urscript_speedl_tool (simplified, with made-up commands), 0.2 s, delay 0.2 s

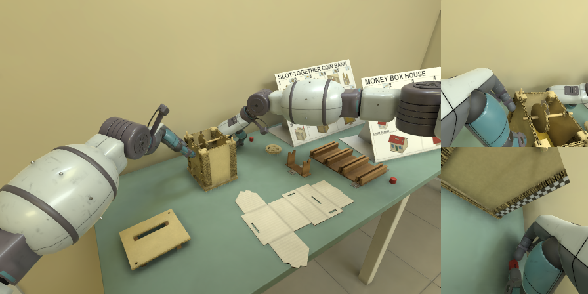R 8 511 878, -1 91 42, -100 0 -3, 7, tips 24 37 133, 27 75 135, 9 55 82. L -132 384 658, 61 71 35, 49 0 -87, 29, tips 21 -24 153, 22 -92 155, 9 -54 93. Base. Camera 517, -3 51 86, 100 6 0

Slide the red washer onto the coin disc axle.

right: speedl(in_tool([0.018, 0.002, -0.067, -0.14, 0.50, 0.35]), a=5)
right: rq_move(247)
right: set_thumb([0.000, 0.000, 0.000])
right: set_index([0.000, 0.000, 0.000])
right: set_middle([0.000, 0.002, 0.009])
left: speedl(in_tool([0.000, 0.000, 0.000, 0.00, 0.00, 0.00]), a=5)
left: rq_move(193)
left: set_thumb([0.000, 0.000, 0.000])
left: set_index([0.000, 0.000, 0.000])
left: set_middle([0.000, 0.000, 0.000])
set_base([0.000, 0.000, 0.00])
